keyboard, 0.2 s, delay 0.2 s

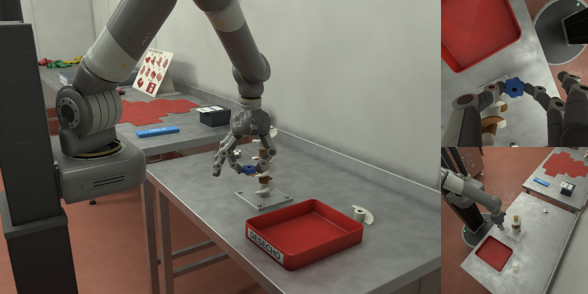R 77 445 1098, -1 100 0, -100 -1 0, 34, tips 0 -30 175, 30 94 176, 0 28 178, -30 94 176. Camera 610, 0 33 94, 100 1 0

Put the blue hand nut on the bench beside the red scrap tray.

> a6 f41 s11 q1 x14
